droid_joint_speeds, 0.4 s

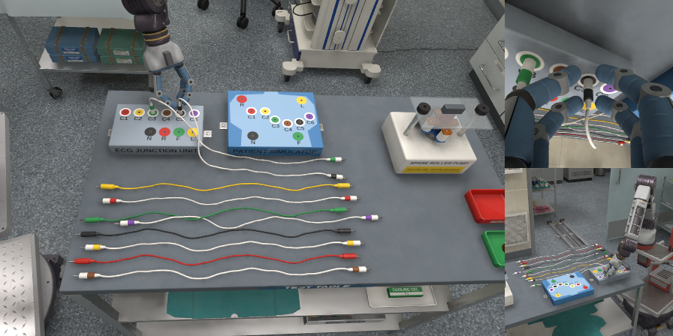R joints -22 34 107 -33 49 35, 801 99 72, 9 -41 -91, 98 21 0, 14, tips 18 -15 147, 18 15 147, -18 14 147, -18 -14 147. Torso joints 417. Base. Camera 705 -570 767, 25 49 -84, 93 -35 8

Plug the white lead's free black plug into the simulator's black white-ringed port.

[0.00, -0.29, 0.10, 0.09, -0.13, 0.02, 0.90, 0.000, 0.004, -0.001, 0.000, -0.002, -0.001, 0.000, 0.000, 0.000, 0.000, 0.000, 0.000, 0.000, 0.000, 0.000, 0.000]
